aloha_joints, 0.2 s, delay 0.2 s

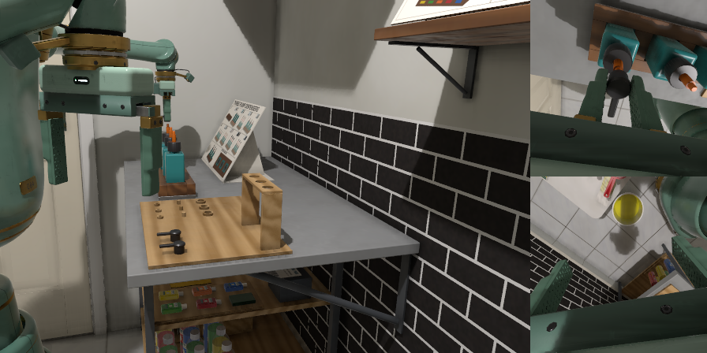R joints 58 62 -39 123 144 -149 43, 386 -314 257, -1 0 -100, -94 34 0, 110. L joints 81 100 -80 77 126 -103 -156, 293 690 223, 1 0 -100, 25 -97 0, 25. Torso joints 362. Base. Camera 536 -784 375, 6 97 -23, 100 -6 3
[1.408, 1.737, -1.399, 1.346, 2.196, -1.792, -2.717, 0.22, 1.009, 1.076, -0.686, 2.147, 2.522, -2.592, 0.751, 1.00, 0.362, 0.000, 0.000, 0.000]

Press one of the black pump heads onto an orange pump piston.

[1.397, 1.726, -1.422, 1.334, 2.182, -1.744, -2.742, 0.13, 1.009, 1.075, -0.686, 2.147, 2.522, -2.592, 0.751, 1.00, 0.362, 0.000, 0.000, 0.000]
